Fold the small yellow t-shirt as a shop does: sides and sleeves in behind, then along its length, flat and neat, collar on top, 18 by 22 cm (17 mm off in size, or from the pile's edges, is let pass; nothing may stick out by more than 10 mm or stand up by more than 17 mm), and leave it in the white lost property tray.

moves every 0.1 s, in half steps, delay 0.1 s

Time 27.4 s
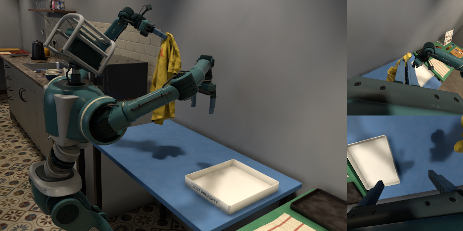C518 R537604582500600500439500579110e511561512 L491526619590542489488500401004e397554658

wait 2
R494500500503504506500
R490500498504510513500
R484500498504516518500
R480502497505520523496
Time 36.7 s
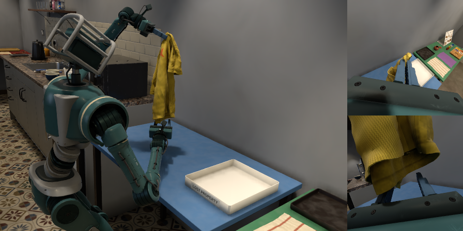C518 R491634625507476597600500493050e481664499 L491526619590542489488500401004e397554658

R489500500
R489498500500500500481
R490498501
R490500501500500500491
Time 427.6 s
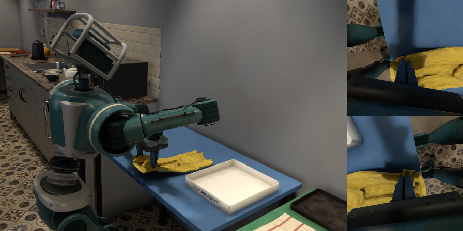C518 R485661553500600499417499445003e531581500 L467660578500600500595500530002e424621639

R514450509e496468484 L515450510500496500500e511440511
R515450510 L517450512e508436511
R517452512 L520450514500496500500e507438507
R520454514 L524454516e506440506
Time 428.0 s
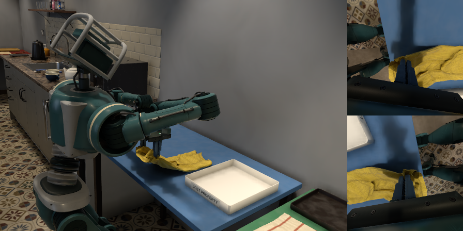C518 R488650555500600499417499445003e530575497 L470649580500600500595500532002e427610640

R522458514 L525458517500496500500e501440507
R527464516 L528464517499494499500e503454503
R528470517 L529468519500494500500e504474499
R528476517 L528476517500494500500e507486499
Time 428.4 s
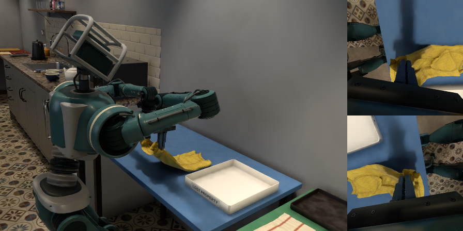C518 R493642558499600499417499445003e529572494 L476641584500600500593500536002e428598641

R528480517e500492500 L528480517e504476496
R528486517e499498501 L528486517500496500500e503468497
R528486517501500499500 L529486519500496500500e503474497
R522490514 L524490516501496499500e503484497
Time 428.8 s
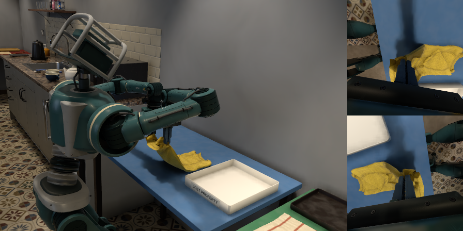C518 R499638562499600499417499445003e529570494 L481637588500600500592500539002e429593641

R520492512 L518492513501496499500e501492499
R514496509 L514496509
R508498506 L511496506
R504498504 L506498503
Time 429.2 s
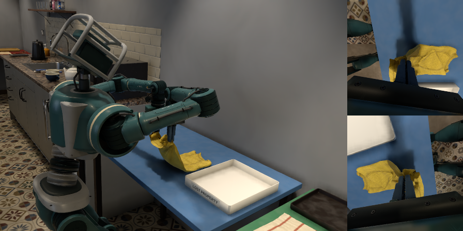C518 R503636564500600500417500445003e529570494 L485635590500600500591500540002e429591640

R501500501
hold
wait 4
R500500497 L499500499
R499500496 L499500496
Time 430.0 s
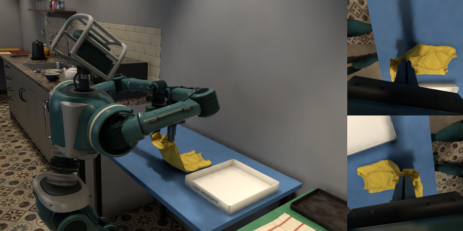C518 R503636564500600500417500445003e529571495 L486635590500600500591500540002e430591640

R496500490 L496500490
R493500487 L495500486
R493500484 L492500483500502500500
R493500484 L490500484
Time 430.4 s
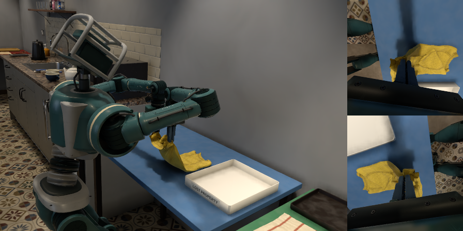C518 R502636562500600500417500445003e529571493 L485635588500600500591500540002e430591640

R490500484 L489502483500502500500
R489502483 L488502481
R489502483 L488502481499502501500
R490502484 L489502483
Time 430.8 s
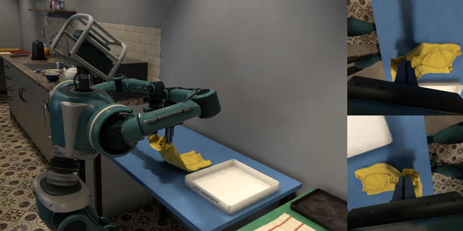C518 R500637559500600500417500445003e529570491 L483635585500600500592500539002e431591639

R490500487 L490502484500502500500
R490502487 L489502486
R493502490 L492500491
R497500494 L496500496
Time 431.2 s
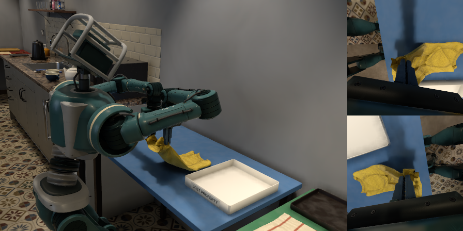C518 R498637556500600500417500445003e530571489 L480636582500600500593500538002e432591638

R501500501 L503500500
R506500503 L506500503
R510500507 L511500509500498500500
R515500510 L514500511500496500500
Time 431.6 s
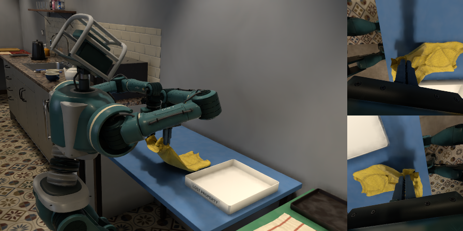C518 R498637556500600500417500445003e530571489 L480636581500600500593500538002e432591638

R520500514e498494507 L517502514500494500500
R522502517500498500500e500496508 L522502517500494500500
R527502522 L529502522500492500500
R531502523 L532502524501492499500
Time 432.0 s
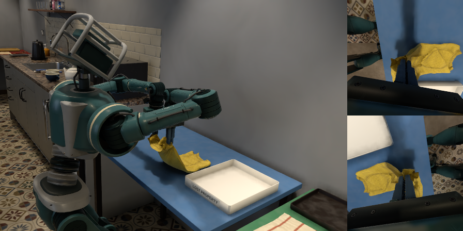C518 R502637559500600500417500444003e530570490 L484636584500600500591500541002e432591638

R532502524 L534502526501490499500
R534502526500498500500 L534502526500490500500
R538506527 L538506527500490500500
R539508529 L541510530500490500500
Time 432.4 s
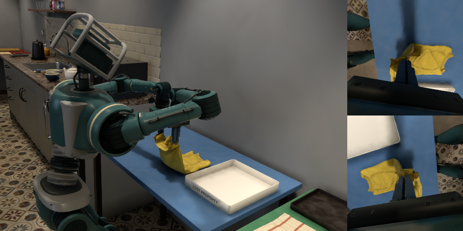C518 R509638563500600499418499443003e530572492 L491636589500600500588500547002e433591637

R541512530499500501500 L541512530499488501500
R541514530 L539514532499488501500
R539518529499500501500e498510524 L538518530499488501500
R538520527499500501500 L538520527499490501500
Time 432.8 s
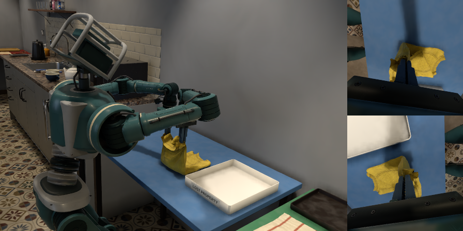C518 R517640570498600498418498443003e530575497 L499639596499600499584502554002e436592635

R535522527499498501500 L538522527499490501500
R535526525499498501500 L536526526499490501500
R532528524500498503500 L532528524500490503500
R528528520499498504500 L527528522500492503500
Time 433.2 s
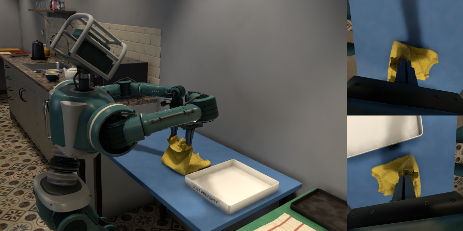C518 R524645575497600497418496442003e530579502 L507643601497600497580504560002e439595633

R524528519 L524528519499494501500
R522528517 L522530517499494501500
R520528514 L520526514500494500500
R515524510499500501500 L514524511500494500500
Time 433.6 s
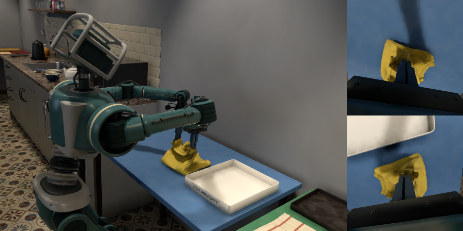C518 R530651579495600496419494442003e530583507 L512649605495600496577506564002e443597629

R511520509 L510520507
R508518509 L508518506499498501500
R506514506 L507514504500498500500
R506510503 L504510504500498500500
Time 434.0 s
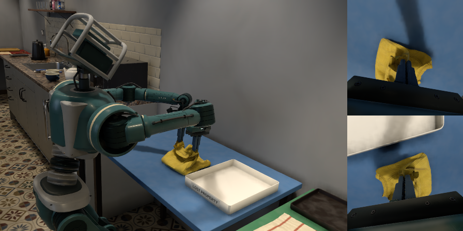C518 R532655581494600495419493442003e529587510 L515654607495600496575507566002e444600628

hold
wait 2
L500500500
hold
hold
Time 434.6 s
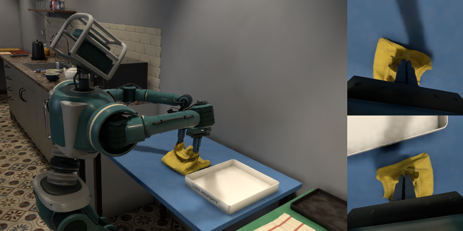C518 R533657582495600495419493442003e529587510 L515655608495600496574507566002e445600627

hold
R501504501e497492506 L503502500
R506506503e497496506 L506506503
R508510506 L507510504
R510514507501500499500 L508514506501498499500
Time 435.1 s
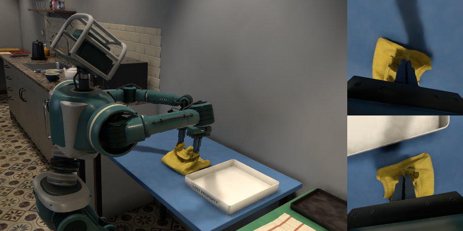C518 R534657582495600495419493442003e529587511 L516656608495600495574507566002e445601627

R511518509 L511518509503498497500
R514520509503500497500 L513522510503500497500
R518524510503500497500 L515524510503500497500
R518526510501500496500 L517526509503500497500
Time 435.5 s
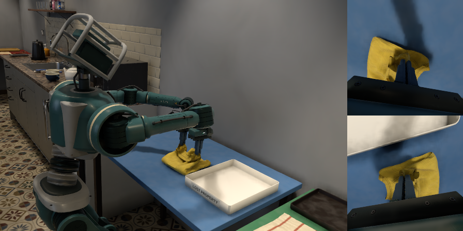C518 R536661584496600497419495442003e528589513 L519660610496600497574505567002e446602626

R518528513503500494500 L517526509504500496500
R517528512504500493500 L515526510504500493500
R515526510506500494500 L513526510504500493500
R515522510506500494500 L511524509504500493500
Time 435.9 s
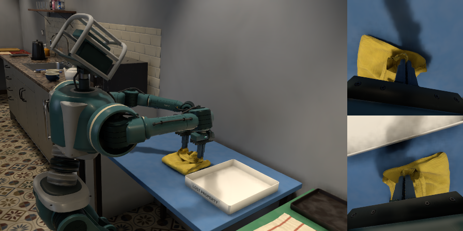C518 R540667586500600499419499441003e528593515 L522665612500600499574500567002e448604623

R511520509504500496500 L511520509504500496500
R510518507504500496500 L508518506504500496500
R507514504501500496500 L507514504
R504510504501500496500 L504510504503500497500
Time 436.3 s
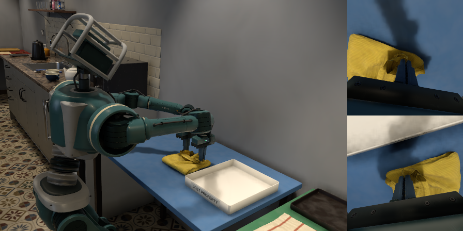C518 R542671588503600502419504441003e528595515 L524669613503600502574496567002e448606623

hold
R501502501
hold
R500500500
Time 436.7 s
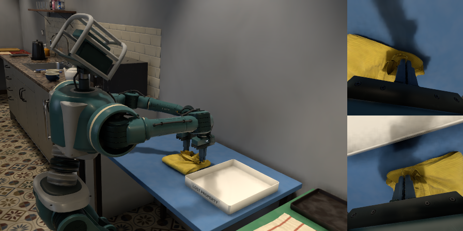C518 R543672588504600502419505441003e527596516 L524670614504600503574495567002e448607622

hold
hold
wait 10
R503502503501500499510 L503502503501500499510
R508502506503500497517 L508502506501500496518
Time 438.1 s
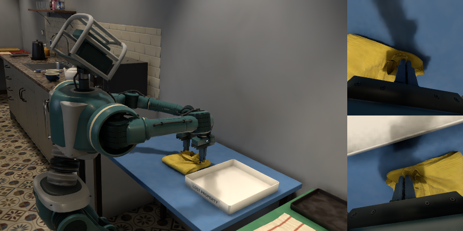C518 R543672588504600503419505441004e527596516 L524670614504600503574495567003e448607623

R511502509504500496500 L511502509503502494500
R513500510506500494504 L513500510506504494505
R513500510506500492500 L513500510507506493500
R514500511506500492500e499494501 L515500510507506493500
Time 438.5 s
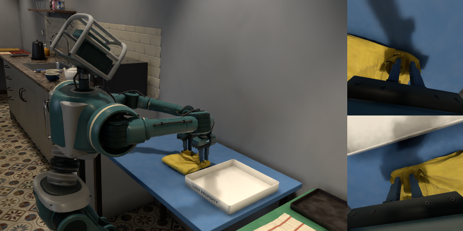C518 R545672590508600506419510442022e527596516 L527670616508599506575490565022e448607622

R515500513506500492500e497492506 L515500513506504492500
R515500513507500493500 L515500513506504492500
R517500512507500493500 L517500514507504493500
R518496513506502492500 L517498512507504493500
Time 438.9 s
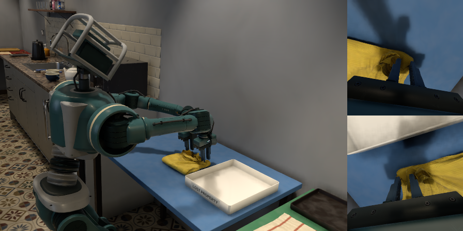C518 R548672593513599510420517442022e527595516 L530670618514599510577483562022e448607622

R517496512504502493500 L517496512506504494500
R513494510503500494500 L513494513504502496500
R508492506 L508490506
R504488504 L503488500
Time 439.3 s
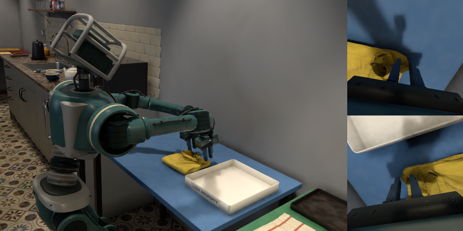C518 R551671595518598513421522443022e527595517 L533669621517597514577478560022e449607621

R501482501500498500500 L500484500
R500478500500498500503 L500480500500502500503
R499476499500498500500 L500476500
R499474499499498501504 L499474499500502500500
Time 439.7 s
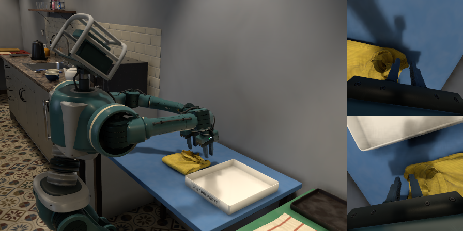C518 R552667595518598513421522442025e527594517 L533666620518597514577478559025e449605622

R494472494497498503500 L494472497499502501500
R490470490497498503500 L489472494499502504503
R485474487497498503500 L483472491497502506500
R483478486497498503503 L482476487
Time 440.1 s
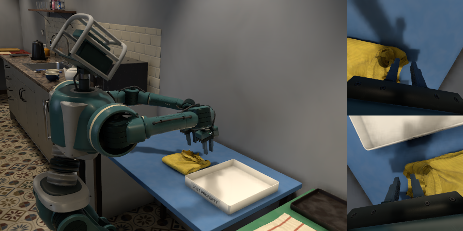C518 R550662594516598512422520441026e527591515 L531660620516598513579479558028e448602623

R483482483497500503500 L479482487497500503500
R483484483497500503500e503478486 L479486487497500503500
R486490486e503486489 L483488491
R492494491e503494492 L489494494499502501503
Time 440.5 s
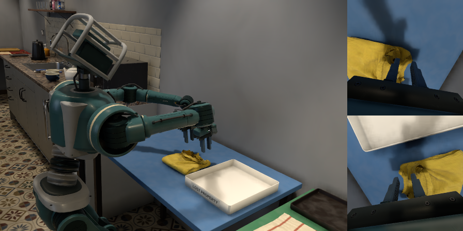C518 R547658590514598510422518440029e528587512 L527656617514598511579482558028e446600626

R496498496e501498496 L494498497
hold
hold
hold
hold
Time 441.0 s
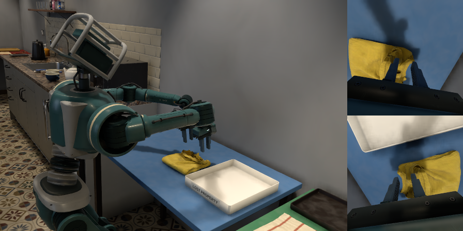C518 R546657589514598510422517440029e529586511 L526656616514598510580483558031e445599627

hold
R496500499 L497500497500500500497
R492500494500500503497 L494500491500500500495
R489500491 L490500490
R485500490500500503493 L487500487499498501495
R479502487 L482502481
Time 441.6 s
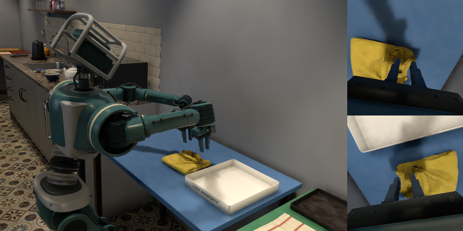C518 R544657589513599510422516440026e529586510 L525656615514598510580483558026e444599628

R473502484501502501494 L479502476497498500494
R471502484 L476504476
R469504483500502503496 L476504473497498500496
R469508480501500504500 L472508471496500501500
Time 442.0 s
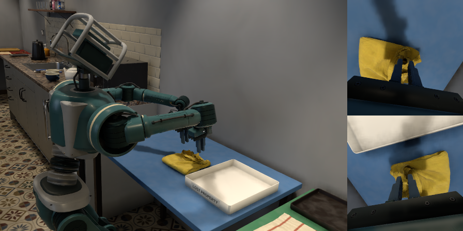C518 R539658586512599511421516441015e530585507 L521656611514599509579483559015e442599630

R465514478501500504500e504496482 L472514469494500500500
R466522480501500504500e503496486 L474522470494500500500
R469528483501500504497e504506487 L476528473496500499497
R479532487501498504500 L483534483
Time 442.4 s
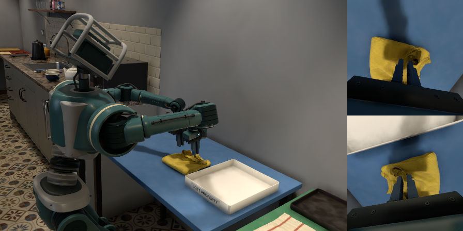C518 R532660581510599511420515441011e531585503 L515659604514599506579485560011e439601633

R487536493 L490536490497500500500
R494538497 L496538496
R496540499 L499538499
R499536499 L499536499
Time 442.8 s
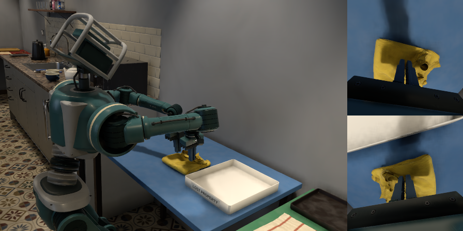C518 R529668580508599512421514441005e532588502 L513666602514599504579486560005e438605633

R501534499 L499534499
R503528500 L500528500
R501522501500500500497 L501522501
R500516500 L501516501500502500497
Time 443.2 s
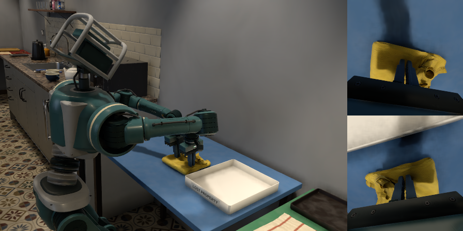C518 R529675579508599512421514441005e532592503 L513673602514599504579486560005e438609632

R500510500500500500505 L501510501
R500506500500502500507 L500506500500500500507
hold
R500502500
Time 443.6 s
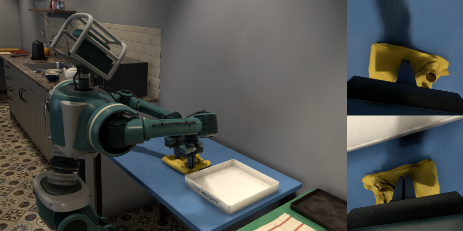C518 R529677579508599512421514441004e532594504 L513675602514599504579486560000e438610632

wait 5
R500502500
R500504500
hold
hold
hold
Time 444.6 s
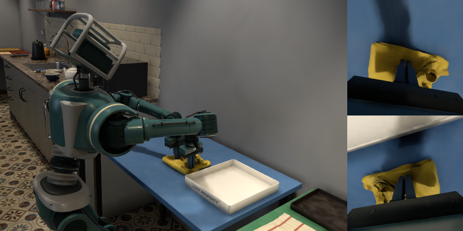C518 R529677579508599512420514441004e532594504 L513675602514599504579486560004e438610632

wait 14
R501502501499498501510 L500504500500500500510
R504502504500498503500 L503504503499500501500
R507502507500498503519 L506504506499500504515
R508502509500500503500 L507504507
R508502509499500501511 L508502506499500501511
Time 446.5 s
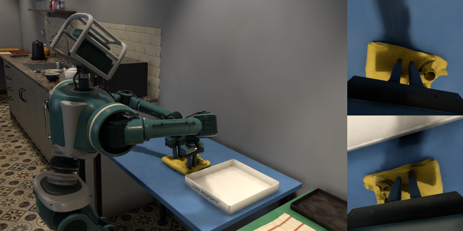C518 R530677580507599512421513440022e532594504 L514675602514599504579487560022e439610632

R508502509 L510502507
R508502509500500500511 L510502507500500500510
R510502507 L508502509
R510502507500500500510 L508502509500500500510
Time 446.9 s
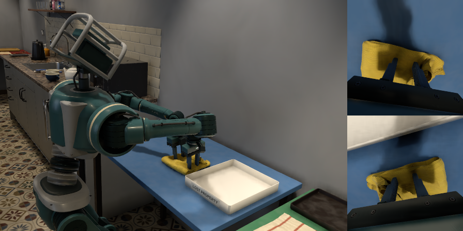C518 R532677582506599512421512440041e531595505 L516675604513599503579488560041e440610631

R510502507 L508502509
R508502509500500500510 L510504507500500500511
R508502509 L510502507
R510504507500500500511 L508502506500500500511
